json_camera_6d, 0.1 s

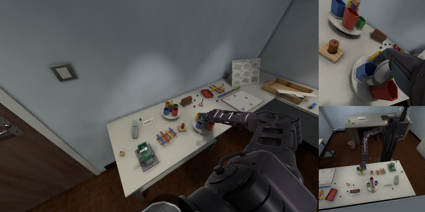R 300 122 780, 0 74 67, -4 -67 74, 25, tips 12 13 104, 12 65 105, 5 38 53, -8 35 47, -18 36 42. Base. Head -31 42. Camera 710, 0 -74 -67
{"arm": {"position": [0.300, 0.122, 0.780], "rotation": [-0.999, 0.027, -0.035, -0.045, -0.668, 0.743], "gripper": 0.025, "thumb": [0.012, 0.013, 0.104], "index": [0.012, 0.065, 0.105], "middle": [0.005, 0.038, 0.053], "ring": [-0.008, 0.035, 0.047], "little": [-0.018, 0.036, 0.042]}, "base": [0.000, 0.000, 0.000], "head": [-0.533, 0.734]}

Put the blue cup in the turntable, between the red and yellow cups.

{"arm": {"position": [0.300, 0.122, 0.780], "rotation": [-0.999, 0.027, -0.035, -0.044, -0.667, 0.743], "gripper": 0.010, "thumb": [0.013, 0.026, 0.102], "index": [0.014, 0.053, 0.103], "middle": [0.005, 0.038, 0.053], "ring": [-0.008, 0.036, 0.047], "little": [-0.018, 0.036, 0.042]}, "base": [0.000, 0.000, 0.000], "head": [-0.533, 0.734]}
